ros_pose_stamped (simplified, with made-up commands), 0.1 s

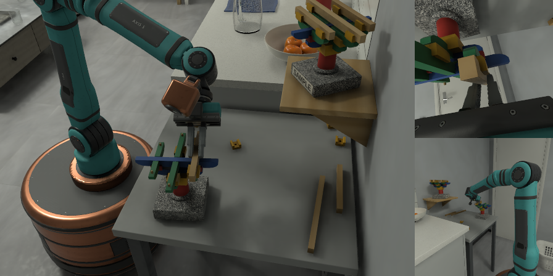R 594 -454 181, 4 -83 -56, 100 4 1, 13. Base. Camera 762 -1138 805, -15 76 -64, 99 14 -7
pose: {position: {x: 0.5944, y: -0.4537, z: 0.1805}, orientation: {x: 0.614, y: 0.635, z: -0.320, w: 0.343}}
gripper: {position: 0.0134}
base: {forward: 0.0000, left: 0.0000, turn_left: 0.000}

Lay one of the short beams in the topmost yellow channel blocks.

pose: {position: {x: 0.5940, y: -0.4536, z: 0.1803}, orientation: {x: 0.614, y: 0.635, z: -0.320, w: 0.343}}
gripper: {position: 0.0000}
